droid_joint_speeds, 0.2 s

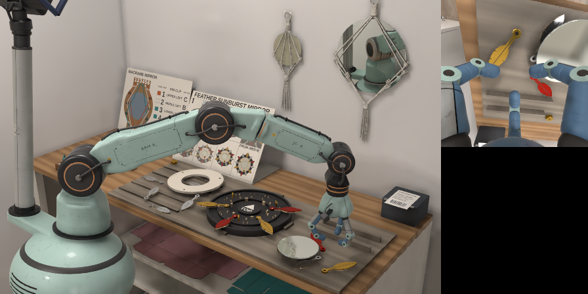R joints 51 59 49 7 67 -123, 405 -529 94, -1 0 -100, 35 93 0, 45, tips 0 -31 133, 26 15 133, -26 15 132. Torso joints 259. Base. Camera -853 -1163 950, 71 59 -38, 63 -77 -2

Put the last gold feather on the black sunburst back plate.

[0.09, 0.55, -0.71, 0.02, 0.16, 0.01, 0.68, 0.000, 0.000, 0.000, 0.000, 0.000, 0.000, 0.000, 0.000, 0.000, 0.000, 0.000, 0.000, 0.00]
